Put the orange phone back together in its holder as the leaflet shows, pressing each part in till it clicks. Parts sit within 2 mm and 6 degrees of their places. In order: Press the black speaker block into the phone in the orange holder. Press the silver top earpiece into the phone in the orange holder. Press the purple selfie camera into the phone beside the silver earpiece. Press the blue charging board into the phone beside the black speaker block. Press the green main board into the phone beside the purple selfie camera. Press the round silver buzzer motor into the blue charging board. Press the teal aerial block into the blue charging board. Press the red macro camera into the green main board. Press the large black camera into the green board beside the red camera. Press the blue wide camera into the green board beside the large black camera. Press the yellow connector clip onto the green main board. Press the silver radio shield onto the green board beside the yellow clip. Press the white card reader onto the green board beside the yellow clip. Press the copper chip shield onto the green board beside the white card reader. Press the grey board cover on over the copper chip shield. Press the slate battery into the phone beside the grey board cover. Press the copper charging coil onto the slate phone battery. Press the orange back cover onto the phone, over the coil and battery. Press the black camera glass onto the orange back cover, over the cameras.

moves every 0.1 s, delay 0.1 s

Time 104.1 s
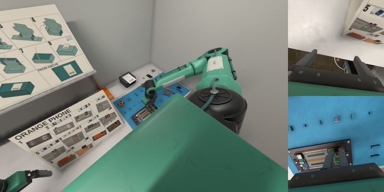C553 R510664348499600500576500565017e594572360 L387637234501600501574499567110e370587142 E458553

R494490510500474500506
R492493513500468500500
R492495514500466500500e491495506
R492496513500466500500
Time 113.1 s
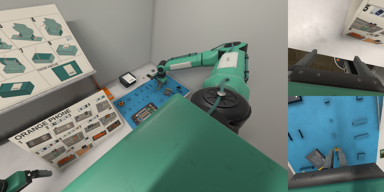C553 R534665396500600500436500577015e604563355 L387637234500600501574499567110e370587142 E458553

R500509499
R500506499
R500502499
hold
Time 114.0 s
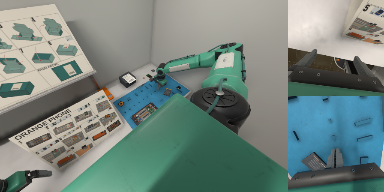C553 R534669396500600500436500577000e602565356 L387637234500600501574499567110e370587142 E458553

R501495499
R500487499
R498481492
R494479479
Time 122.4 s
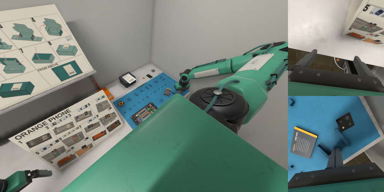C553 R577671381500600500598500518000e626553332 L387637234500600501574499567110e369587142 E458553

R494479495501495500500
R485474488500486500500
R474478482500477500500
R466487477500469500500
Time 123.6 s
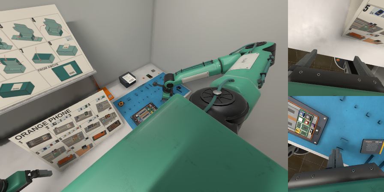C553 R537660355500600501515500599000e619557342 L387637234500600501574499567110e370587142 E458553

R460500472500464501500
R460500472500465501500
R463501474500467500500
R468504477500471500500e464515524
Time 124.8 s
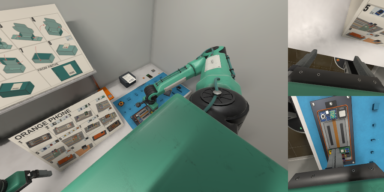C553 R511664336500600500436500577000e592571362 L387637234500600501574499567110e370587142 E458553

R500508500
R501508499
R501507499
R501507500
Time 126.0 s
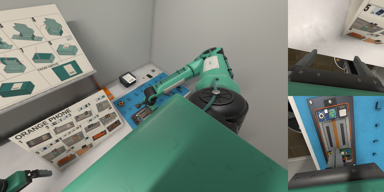C553 R511667336500600500436500577000e591573362 L387637234501600501574499567110e370587143 E458553

R500498499
hold
hold
hold
R500498499500500500510
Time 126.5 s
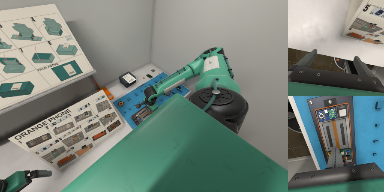C553 R511667336500600500436500577000e591573362 L387637234500600501574499567110e370587142 E458553

R500498499500500500507
hold
hold
R501495500
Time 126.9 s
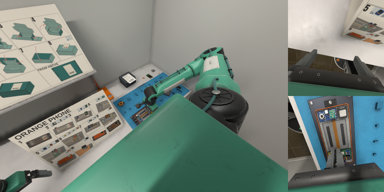C553 R511667336500600500436500577004e591573362 L387637234500600501574499567110e370587142 E458553

R501487501
R503484508500507501500
R506487521500519501500
R509491534499528502509
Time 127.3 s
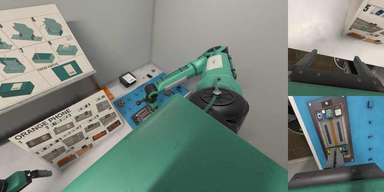C553 R512661341499600500447500585004e596569360 L387637234501600501574499567110e370587142 E458553

R511495541499533503500
R512498544499536503500
R511499544500536503500
R511499544501536502500
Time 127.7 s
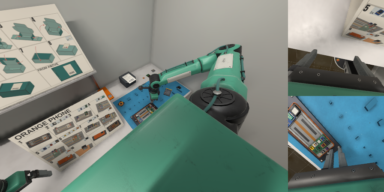C553 R516660360494600500498500600013e603565355 L387637234500600501574499567110e370587142 E458553

R512499544501536502500
R512499544501536503500
R511499544502535503500e501495500
R512499545502536503500
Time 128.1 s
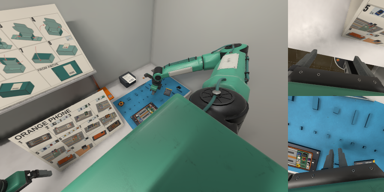C553 R521660377492600504545500589013e606564354 L387637234500600501574499567110e370587142 E458553

R512499545502536502500
R513499545503536501500
R512498545503536502500
R512499544503536502500
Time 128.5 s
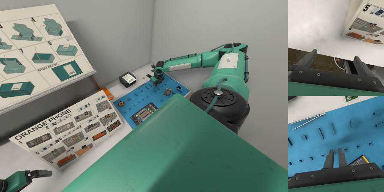C553 R526660398493599511586500552013e605564354 L387637234500600501574499567110e370587142 E458553

R513499545504536501500
R514499545504536500500
R513498543503535500500e482503512
R513498543503536499500
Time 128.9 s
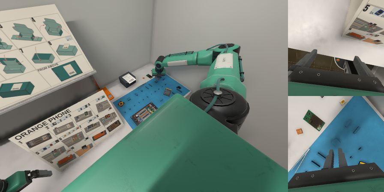C553 R532660418500598517600500498013e600566357 L387637234500600501574499567110e370587142 E458553

R513497545504536499500
R514499543504536498500
R514499542503536498500
R513499540503534498500
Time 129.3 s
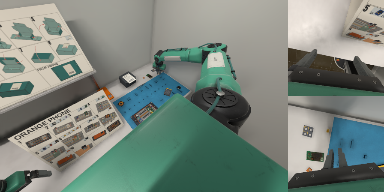C553 R538660440514598517580500440013e586569365 L387636234500600501574499567110e370587142 E458553

R512500536503531498500
R509503527502524498500
R506506517501515498500
R503506508501507499500
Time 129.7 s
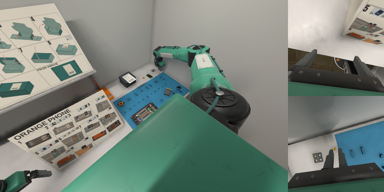C553 R542661452521597513554499416013e575573369 L387636234500600501574499567110e370587142 E458553

hold
R501499499501500500500
hold
hold
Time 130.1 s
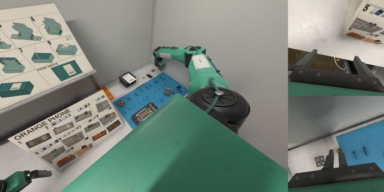C553 R543663454522597513551500414013e571575369 L387636234500600501574499567110e370587142 E458553

R499506499
R499512499
R500513499
R500511498e491504501
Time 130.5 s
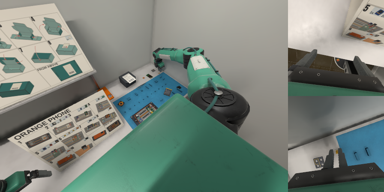C553 R543666454522597513551500414013e570577369 L387636234500600501574499567110e370587142 E458553

R501510498
R500508499
hold
R500500499
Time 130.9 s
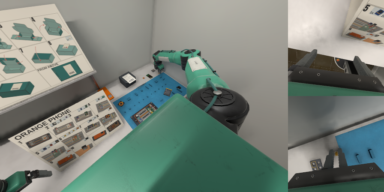C553 R543671454522597513551500414013e567579369 L387637234500600501574499567110e370587142 E458553

hold
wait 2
R500499499500500500486
hold
hold
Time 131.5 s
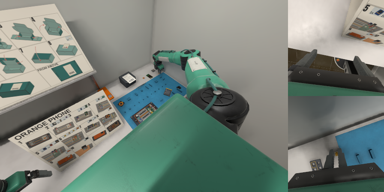C553 R543672454522597513551500414001e567579370 L387637234500600501574499567110e370587142 E458553

hold
R500497499
R500490499
R500482497
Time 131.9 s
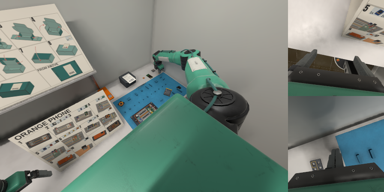C553 R543671454522597513551500414000e567579369 L387637234500600501574499567110e370587142 E458553

R498475486
R496473473500499500500
R493480459500498500500
R491490448500498500500
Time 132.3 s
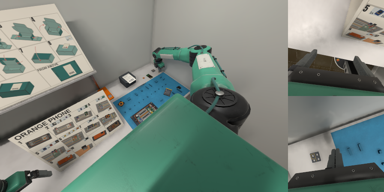C553 R540660443522597514552500415000e581571367 L387637234500600501574499567110e370587142 E458553

R490496443499498500500
R489499443499498500500e523491490
R489500442499498500500e521491490
R489500442499498500500e516494492
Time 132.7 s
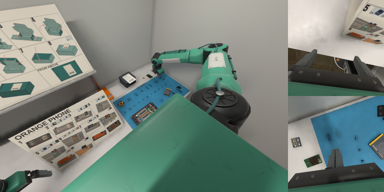C553 R536659422522596515555501416000e591568363 L387637234500600501574499567110e370587142 E458553

R489500441499498500500
R489499442499498500500
R489500442499498500500
R489500442500498500500
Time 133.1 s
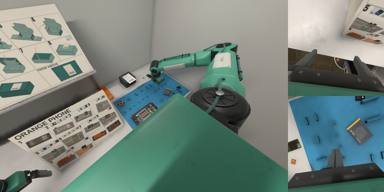C553 R531659394521597515558500418000e599566358 L387637234500600501574499567110e370587142 E458553

R490500442500498500500
R489499442499498500500
R489500443499498500500
R489500444499497500500
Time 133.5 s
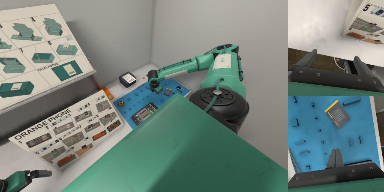C553 R526659368521596516560501420000e599568358 L387637234500600501574499567110e370587142 E458553

R489500443499497500500e488508507
R490501445500498500500e482508510
R491503452e481513509
R493505463500499500500e482515507
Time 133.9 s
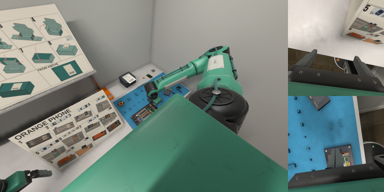C553 R521660345520596517563501422000e593572361 L387637234500600501574499567110e370587142 E458553

R497509475
R499511487499499500500
R500507495
hold
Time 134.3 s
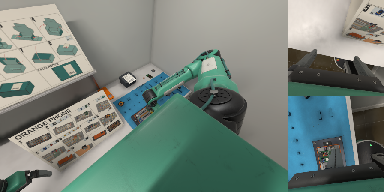C553 R520664338520597517564500423000e589576362 L387637234501600501574499567110e370587142 E458553

hold
R500503499500499501500
R500507499500498501500
R501509500
R501508500
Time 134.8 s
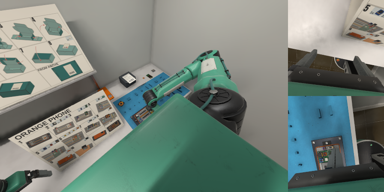C553 R520665338519597517565500424000e589577362 L387637234501600501574499567110e370587142 E458553

R501507500
R501508500
R501509500
hold
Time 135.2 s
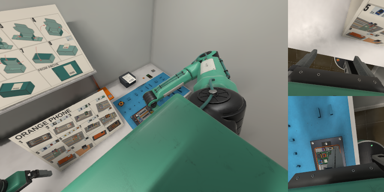C553 R520667339519597517565501424000e588578363 L387637234500600501574499567110e370587143 E458553

hold
R501509500499500501500
hold
hold
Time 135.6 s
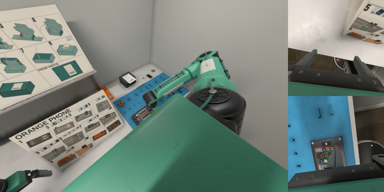C553 R520667339519597517565501424000e589578363 L387637234501600501574499567110e370587143 E458553

R501504500
R500500500
R500499499
R500498499
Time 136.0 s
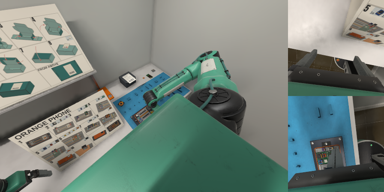C553 R520667338519597516565500424000e589577362 L387637234501600501574499567110e370587142 E458553

hold
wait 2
R500498500500500500510
R500498500500500500507
hold
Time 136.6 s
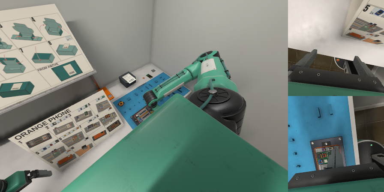C553 R520667338518597516565500424008e589577362 L387637234500600501574499567110e370587142 E458553

hold
R501495499
R500487500
R498484511500502501500
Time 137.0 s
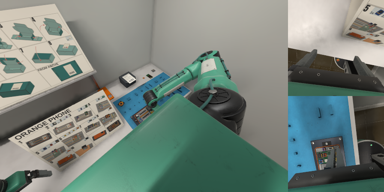C553 R520666338519597516565500424004e589577362 L387637234501600501574499567110e370587142 E458553

R496487528499505502500
R493492542498507502509e507485500
R490496551498509503500
R489499556498510503500
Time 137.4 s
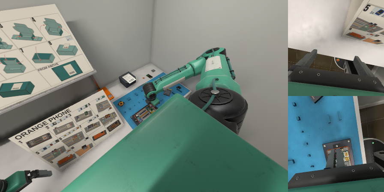C553 R517660353517598513559500419013e593571362 L387637234500600501574499567110e370587142 E458553

R489499556498510504500
R489499556498509504500
R489499556498509504500
R489499556498510504500e485499508
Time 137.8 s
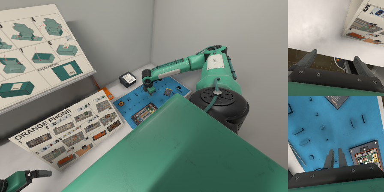C553 R512660378513599507546500411013e590571363 L387637234500600501574499567110e370587142 E458553

R489499557499510504500
R489499557500509504500
R489500555500509504500
R490500556499510504500
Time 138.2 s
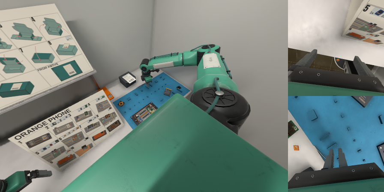C553 R508660400509600503534499406013e584571366 L387637234501600501574499567110e370587142 E458553

R490500556499510504500
R490500551500509504500e465506510
R491501543501507503500
R494504531501505502500
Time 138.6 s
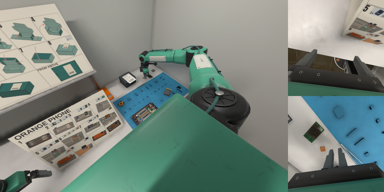C553 R502660427502600499518499402013e567575370 L387637234500600501574499567110e370587142 E458553

R497507518501503502500
R499507509
hold
hold
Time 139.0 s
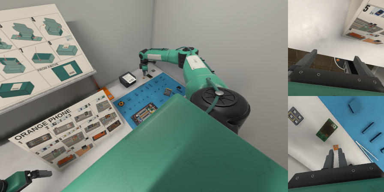C553 R501663435500600500515500401013e562577371 L387637234500600501574499567110e370587142 E458553

hold
R500506499500501500500
R500512499
R500514499
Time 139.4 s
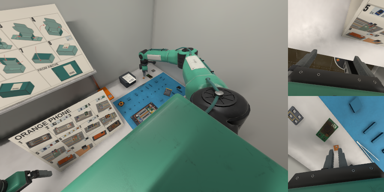C553 R501666435500600500514500401013e561579371 L387637234500600501574499567110e370587142 E458553

R500512499
R500510498
R501508499
R501504499
